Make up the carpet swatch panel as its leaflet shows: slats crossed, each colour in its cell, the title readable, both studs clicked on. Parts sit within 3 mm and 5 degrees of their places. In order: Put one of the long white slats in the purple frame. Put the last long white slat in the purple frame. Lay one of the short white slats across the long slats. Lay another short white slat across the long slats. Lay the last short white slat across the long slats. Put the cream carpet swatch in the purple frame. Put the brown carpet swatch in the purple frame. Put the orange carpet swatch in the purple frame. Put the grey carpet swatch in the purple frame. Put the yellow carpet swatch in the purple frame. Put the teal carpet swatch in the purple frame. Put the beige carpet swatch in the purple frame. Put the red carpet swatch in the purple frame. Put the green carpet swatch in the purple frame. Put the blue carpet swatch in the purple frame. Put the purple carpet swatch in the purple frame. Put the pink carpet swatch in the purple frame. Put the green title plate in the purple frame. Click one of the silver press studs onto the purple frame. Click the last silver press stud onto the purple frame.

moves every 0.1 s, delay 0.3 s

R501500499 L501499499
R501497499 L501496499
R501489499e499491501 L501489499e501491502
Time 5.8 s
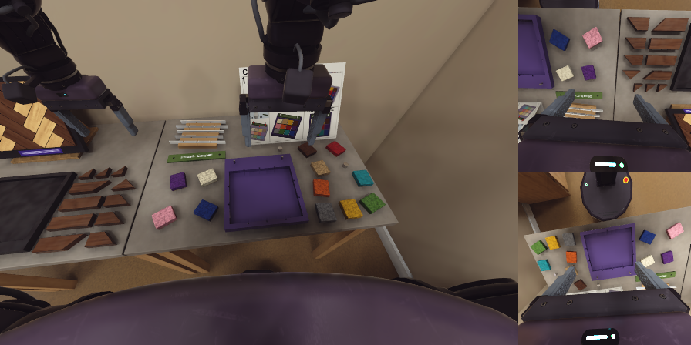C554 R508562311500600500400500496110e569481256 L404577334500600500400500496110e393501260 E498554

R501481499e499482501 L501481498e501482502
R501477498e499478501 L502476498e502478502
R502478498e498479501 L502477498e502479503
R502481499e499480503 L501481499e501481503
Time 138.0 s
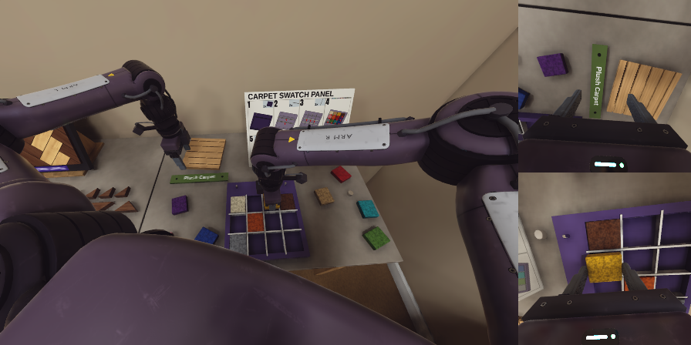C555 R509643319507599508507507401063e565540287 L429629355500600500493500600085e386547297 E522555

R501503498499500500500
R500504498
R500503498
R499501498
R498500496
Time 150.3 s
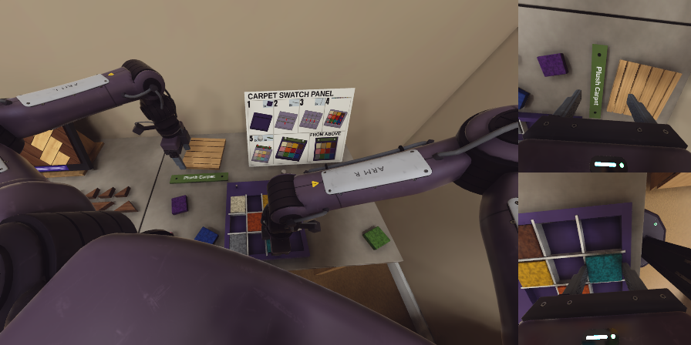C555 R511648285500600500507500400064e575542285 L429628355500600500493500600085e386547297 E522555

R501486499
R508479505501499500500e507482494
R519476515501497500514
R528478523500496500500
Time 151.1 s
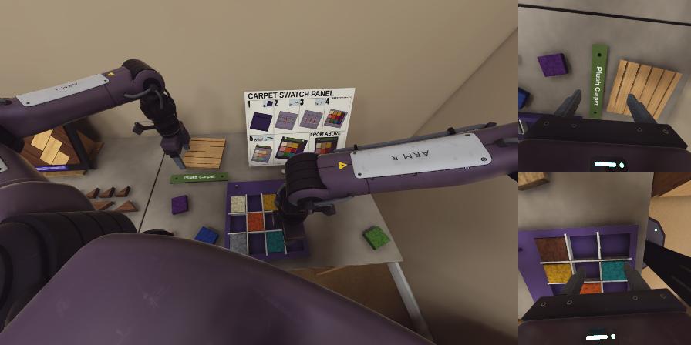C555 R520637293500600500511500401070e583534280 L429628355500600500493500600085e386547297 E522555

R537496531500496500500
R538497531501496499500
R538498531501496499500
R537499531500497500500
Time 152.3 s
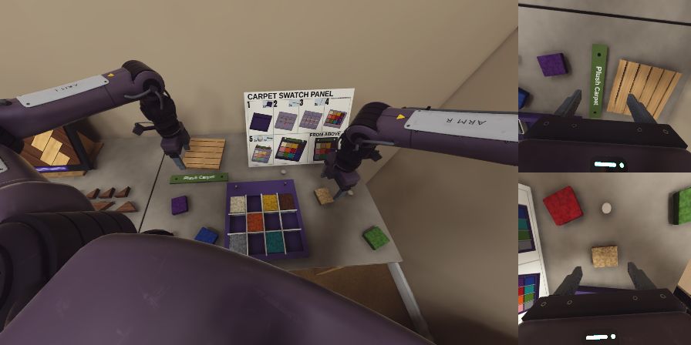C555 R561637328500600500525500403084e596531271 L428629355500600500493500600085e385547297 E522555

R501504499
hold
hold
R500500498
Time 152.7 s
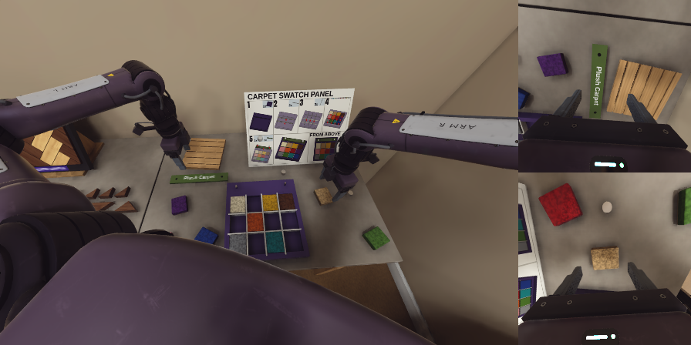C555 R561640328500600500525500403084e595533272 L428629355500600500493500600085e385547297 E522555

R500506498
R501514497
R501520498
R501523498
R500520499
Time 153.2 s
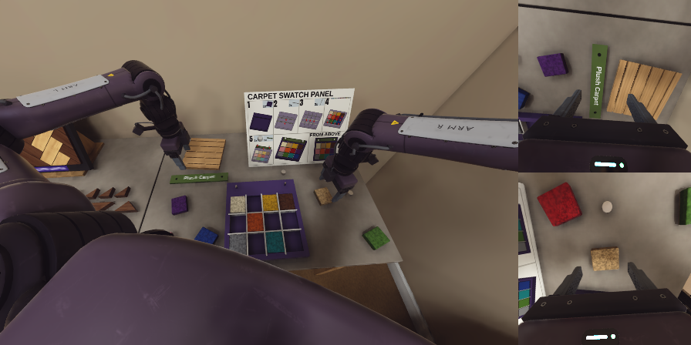C555 R561641328500600500525500403084e595534272 L428629355500600500493500600085e385547297 E522555

R500513498500500499500
R501506499
hold
hold
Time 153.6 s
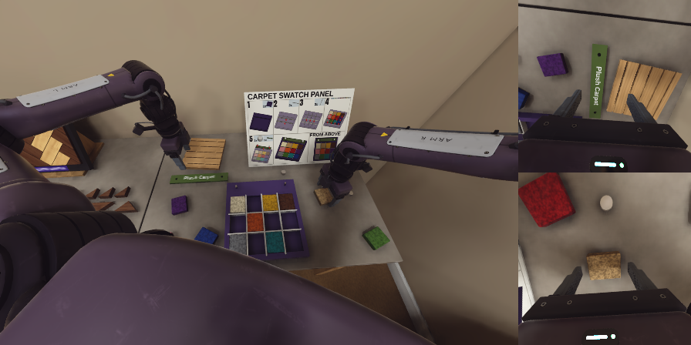C555 R561651328500600500525500403084e595539274 L428629355500600500493500600085e385547297 E522555

R500499498500500501467
hold
hold
hold
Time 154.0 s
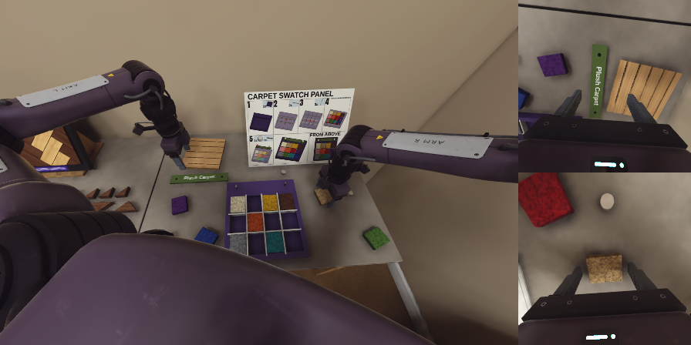C555 R562652328501600500525500403084e594541275 L428629355500600500493500600085e385547297 E522555

hold
hold
hold
hold
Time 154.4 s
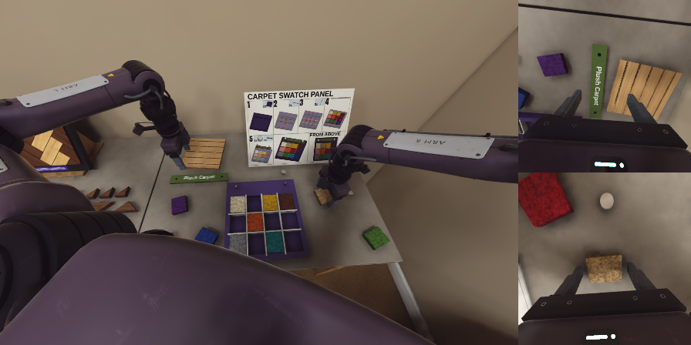C555 R561652328500600500525500403075e594541275 L428629355500600500493500600085e385547297 E522555

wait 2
R500491499
R497482498500501500500
R483476496501502500500
R468475494501503501500
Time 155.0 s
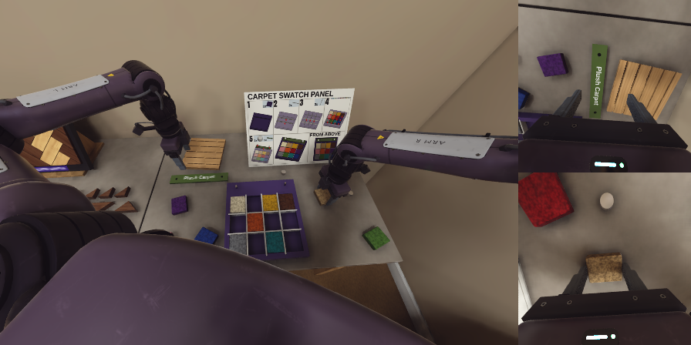C555 R561652328500600500525500403063e594541275 L428629355500600500493500600085e385547297 E522555

R458478493501503502500
R453485492501504502500
R452490492501504502500
R451492491501503502500
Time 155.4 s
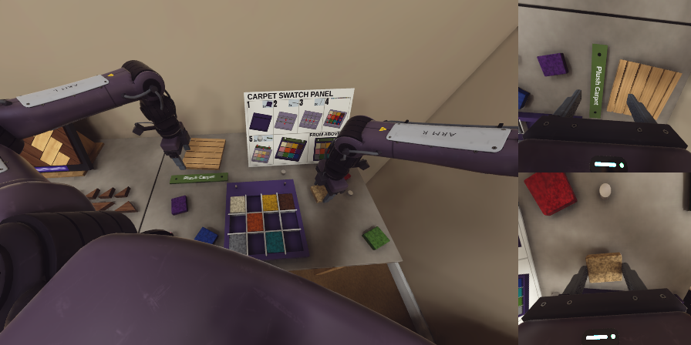C555 R554643327499600501522501402063e593536274 L428629355500600500493500600085e385547297 E522555

R451494491501503502500
R451495492501504502500
R451497492501504502500e470504513
R450499492502503502500e468504512
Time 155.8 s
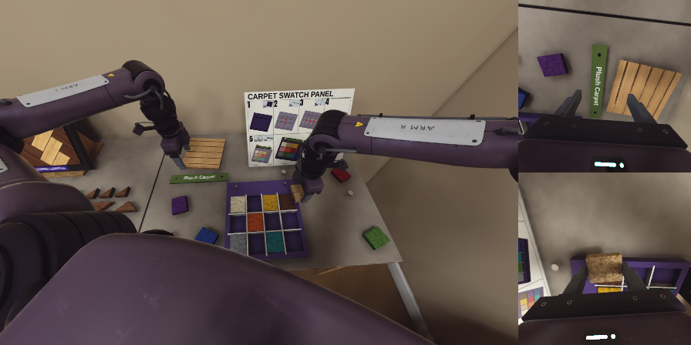C555 R533638324497600502517503401063e586536279 L428629355500600500493500600085e385547297 E522555

R452500492502503502500e466506511
R456501492501503502500
R466504493501503501500
R477506495501502501500
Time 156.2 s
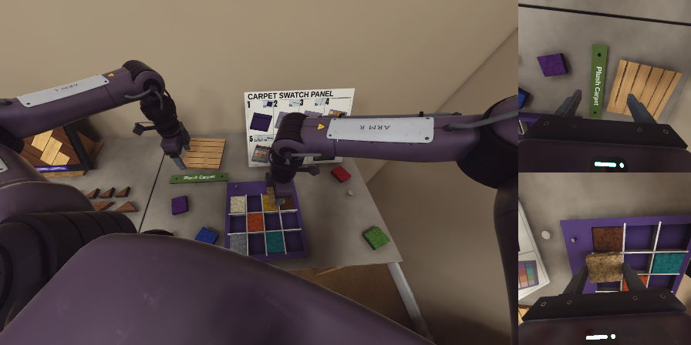C555 R510637321494600505511505401063e574538284 L428629355500600500493500600085e385547297 E522555

R489508497
R497508498
R500508499
R501506499
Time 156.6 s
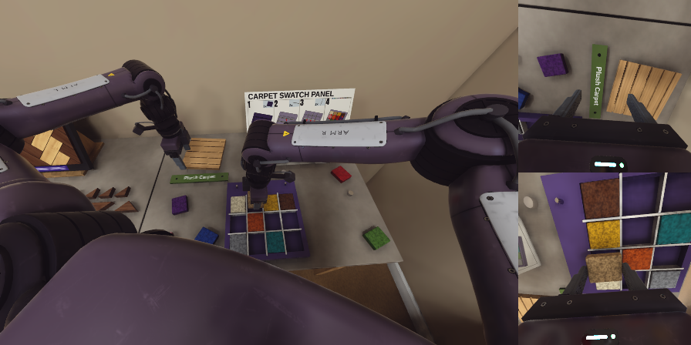C555 R495639318493600506507507400063e563541287 L429629355500600500493500600085e386547297 E522555

R501504499
R501502499
R501501498
hold
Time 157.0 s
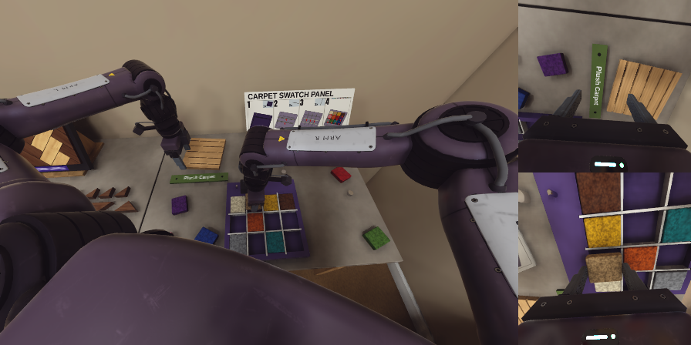C555 R494642318493600506507507400063e562544288 L429628355500600500493500600085e386547297 E522555

hold
hold
R501500499
R502502499
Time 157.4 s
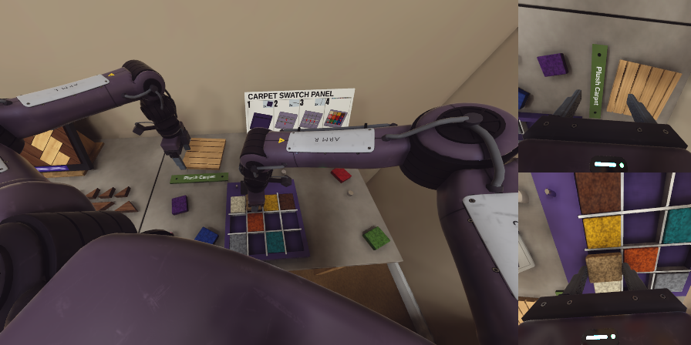C555 R494643318493600506507507400063e562544288 L429629355500600500493500600085e386547297 E522555

R502503499500501500500
R501502499
R501501498
R503500497
R503501496
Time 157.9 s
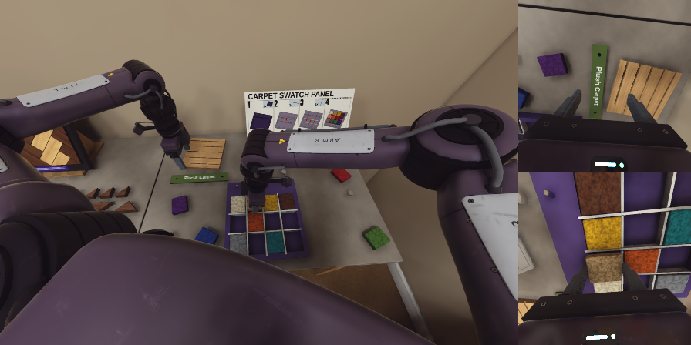C555 R494644318493600506506507400063e562545288 L429629355500600500493500600085e386547297 E522555

R502502497
R501504498499500499500
R500506499497500497500
R500505499496500495500
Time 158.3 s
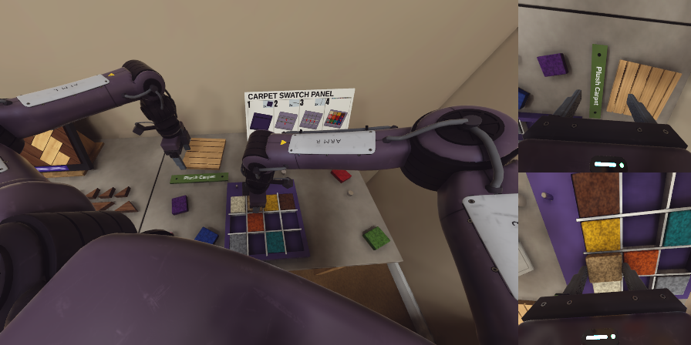C555 R495645318493600506506507400063e563545288 L429629355500600500493500600085e386547297 E522555

R500503499496500495500
R500502499497500497500
R500500499
hold
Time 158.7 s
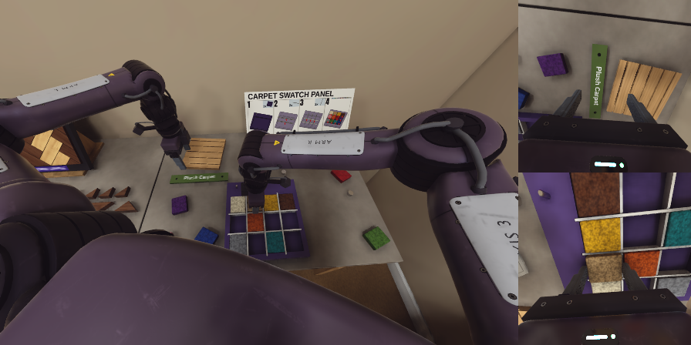C555 R495647318497600502506503400063e558546288 L429629355500600500493500600085e386547297 E522555

hold
R500499499500500500514
R500499499500500500507
hold
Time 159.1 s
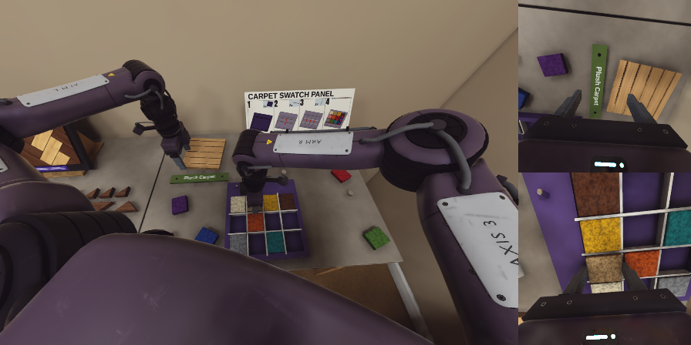C555 R495647318500600500506500400063e555547289 L429628355500600500493500600085e386547297 E522555

hold
R501494499
R502485499
R511479503501498500500
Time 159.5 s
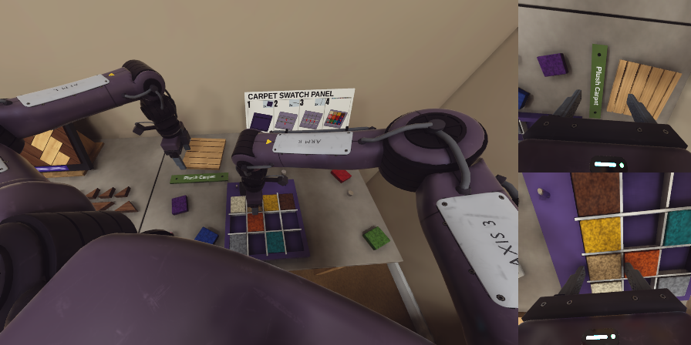C555 R494647318500600499506499400078e555547289 L429629355500600500493500600085e386547297 E522555

R528478509500494500500
R541481515500492500514e526480494
R547486517500492500500
R549490518500492500500
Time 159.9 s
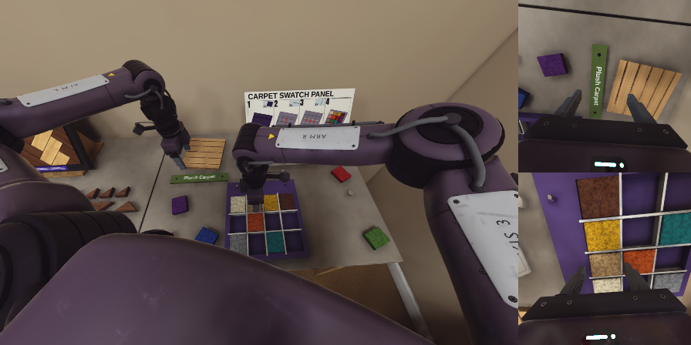C555 R496642319500600500508500400070e558543288 L429629355500600500493500600085e386547297 E522555

R550493518500492500500
R550494518500492500500
R550495518500492500500
R550496519500492500500
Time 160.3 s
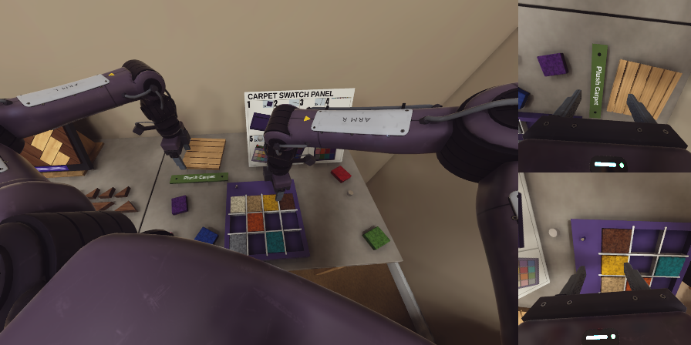C555 R516636327500600500520500402072e570536285 L429628355500600500493500600085e386547297 E522555

R550497519500492500500
R550498518500492499500
R550499518501492499500e505497497
R550499518501491500500e503500499
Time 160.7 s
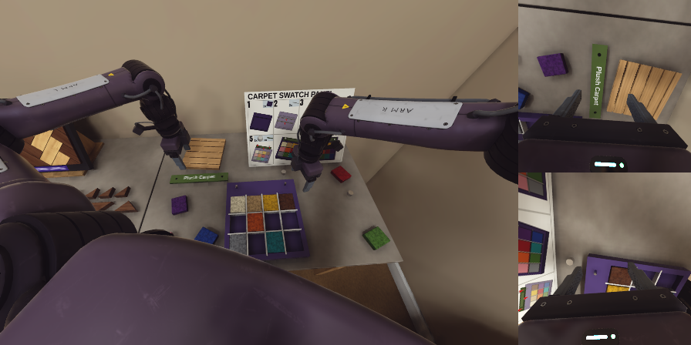C555 R538634336499600500532500405084e580533281 L429628355500600500493500600085e385547297 E522555

R551499519500491500500e504511501
R549501518500492500500e503521504
R547503517501493500500e499523506
R541504514501493500500e494521507
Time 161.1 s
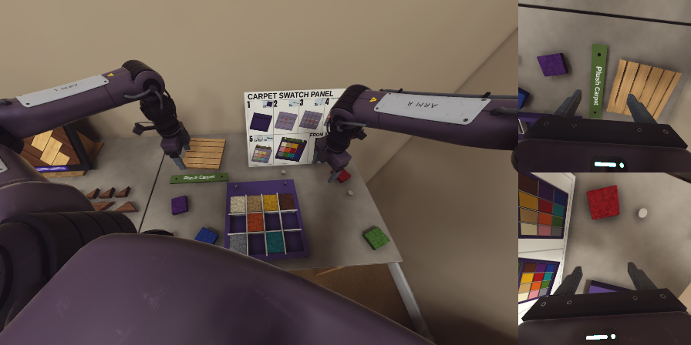C555 R560633344500600500544500410084e584532279 L428629355500600500493500600085e385547297 E522555

R531504510500494500500e489516508
R518506505e489517508
R507508501501499499500
R502509498
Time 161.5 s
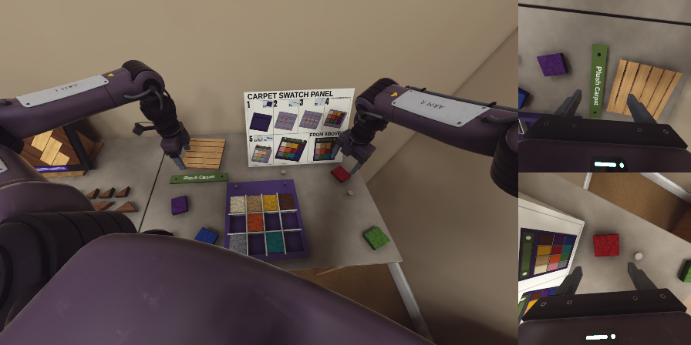C555 R580635352499600500555500416084e585541280 L428629355500600500493500600085e385547297 E522555

R501507498
R501505498
R500503498
R500501498
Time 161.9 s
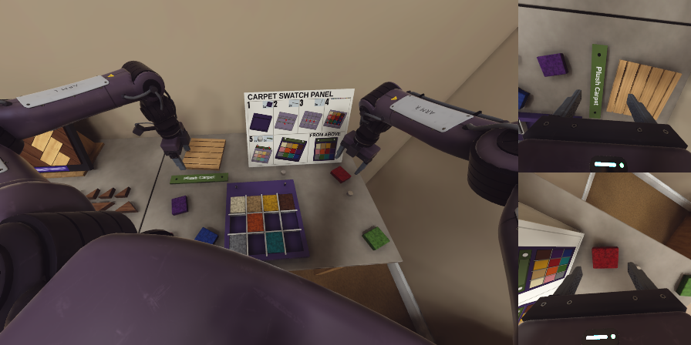C555 R585638354500600500557500418084e583545282 L428629355500600500493500600085e385547297 E522555

hold
hold
hold
hold
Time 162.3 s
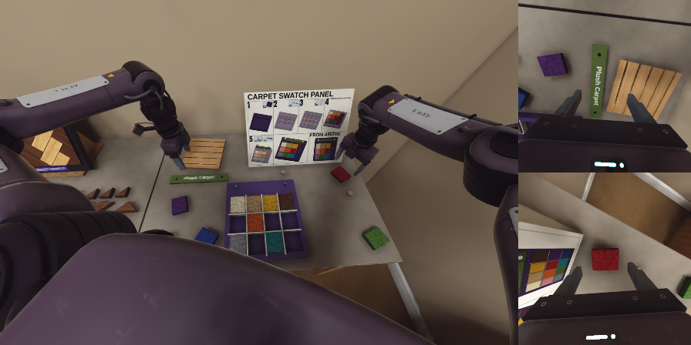C555 R585640354500600500557500418084e583547282 L428629355500600500493500600085e385547297 E522555

R500499497
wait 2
R500506496500502500500
R500514495500503500500
R500521496500504500500
R500524497500505500500
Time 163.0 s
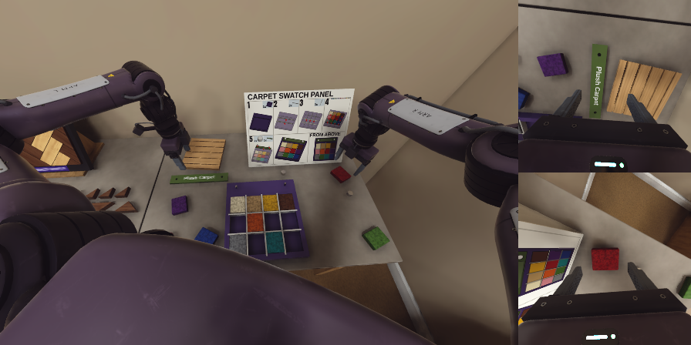C555 R585640354500600500557500418084e583546282 L428629355500600500493500600085e385547297 E522555

R500520497
R500513497500501500500
R500506497
hold
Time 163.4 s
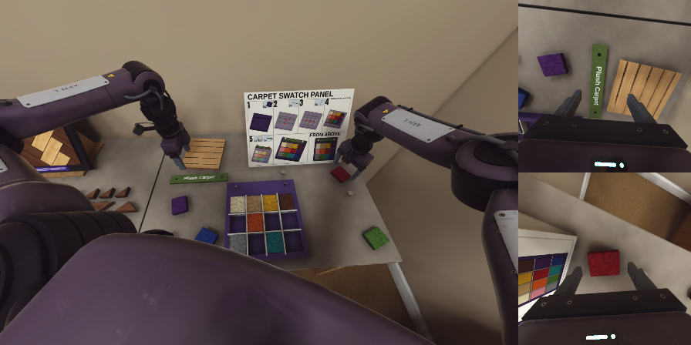C555 R585649354500600500552500415084e582552282 L428629355500600500493500600085e385547297 E522555

hold
R500499498500500500467
hold
hold
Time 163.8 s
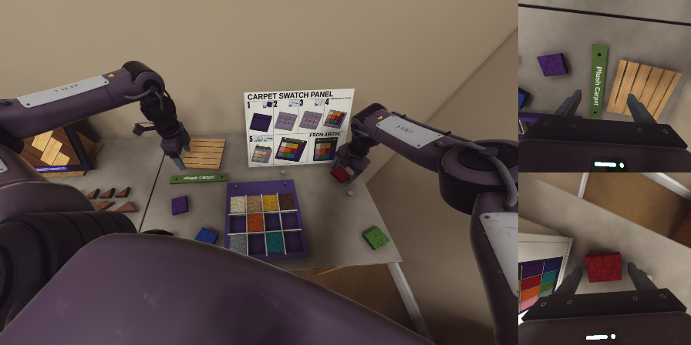C555 R585653353500600500551499414084e581555283 L428629355500600500493500600085e385547297 E522555

hold
hold
R501499497
hold
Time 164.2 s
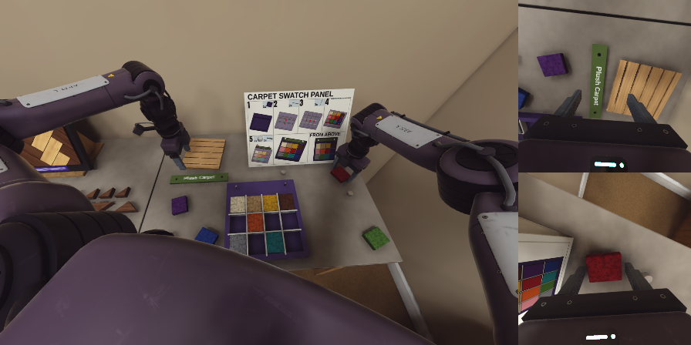C555 R585653354500600499551499414068e581555283 L428629355500600500493500600085e385547297 E522555

hold
hold
R499491497
R497482495501502500500
R486477487501504500500
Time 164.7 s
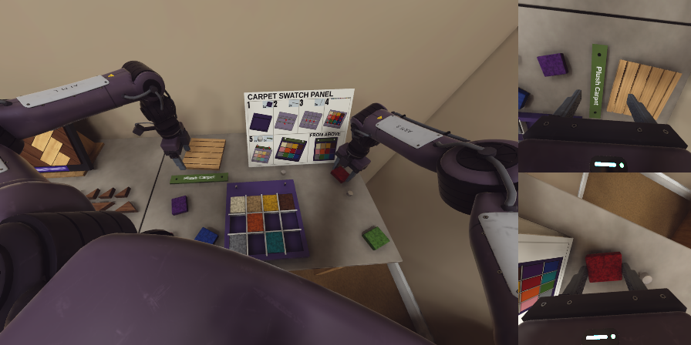C555 R585653354500600499551499414063e581555283 L428629355500600500493500600085e385547297 E522555

R473477478501506500500
R465480473501507500500
R461485471501507500500
R460490470501507500500
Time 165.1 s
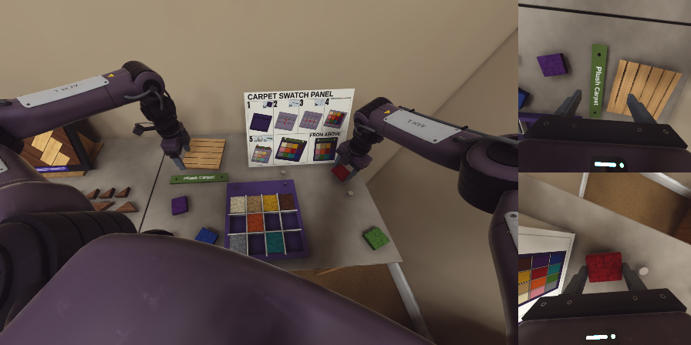C555 R582646351500600500549500413063e586549280 L428629355500600500493500600085e385547297 E522555

R459493471501507500500
R459494471501507500500e499497500
R459494470501507500500e493490503
R460495470501507499500e490490505
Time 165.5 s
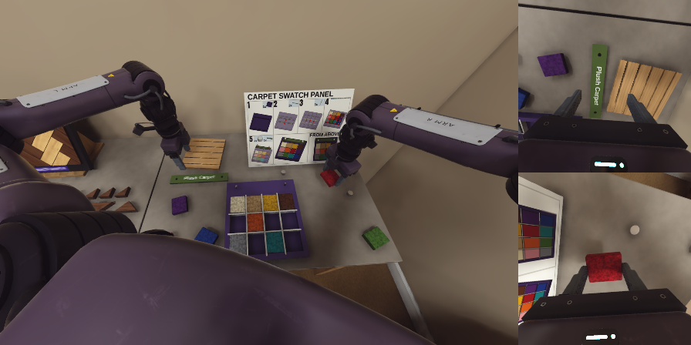C555 R565640340501600503539502408063e595544275 L428629355500600500493500600085e385547297 E522555

R460496470501507499500e488495507
R459497470501507500500e484495509
R459498470501507500500e480491510
R460499471501507500500e475494512
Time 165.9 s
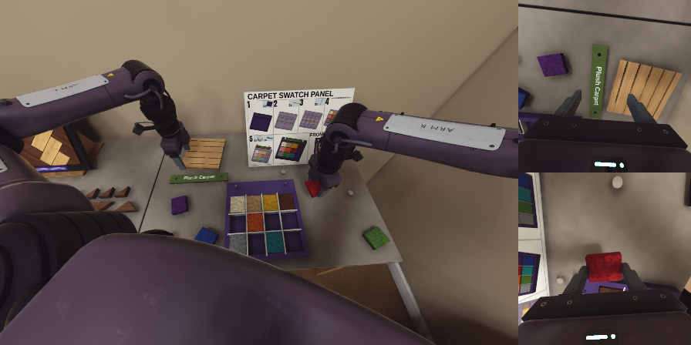C555 R547637327503600505528504404063e594540275 L428628355500600500493500600085e385547297 E522555

R460500471501507499500e470493513
R461501471501507499500e470494512
R464502473501506500500
R472504478500505500500
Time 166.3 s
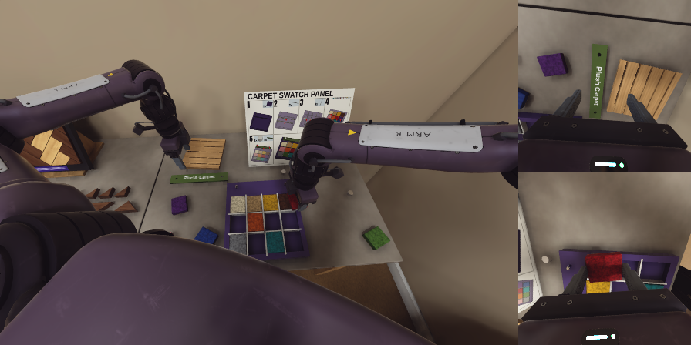C555 R529636315504600506518505402063e586537279 L428628355500600500493500600085e385547297 E522555

R481506484500504500500e478502507
R490507492e484495503
R498508497e491496501
R500508499
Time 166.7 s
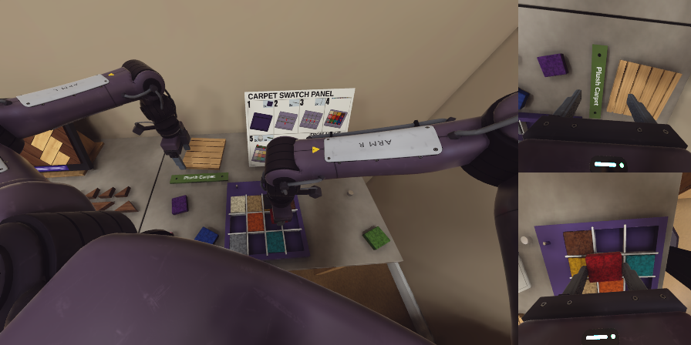C555 R513637304506600507508506401063e574537284 L429628355500600500493500600085e386547297 E522555

R501506499
R501504499
R501502499
hold
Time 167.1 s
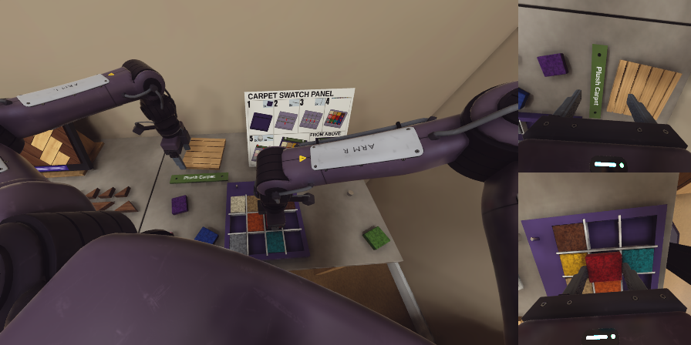C555 R510641302506600507507506400063e569536285 L429628355500600500493500600085e386547297 E522555

hold
hold
hold
hold
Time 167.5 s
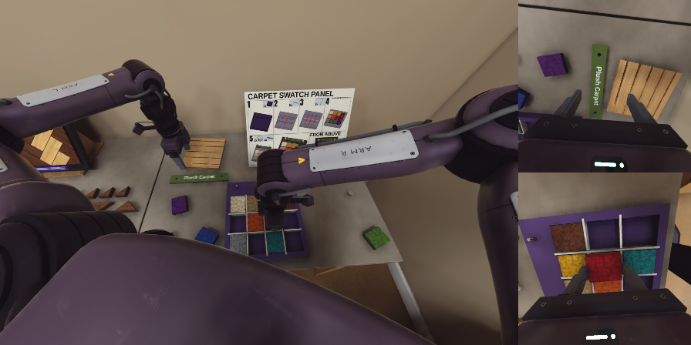C555 R510643302506600507507506400063e569537285 L429628355500600500493500600085e386547297 E522555

R500500500
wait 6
R501501498
R501503498501500499500
R500504498
R500503498
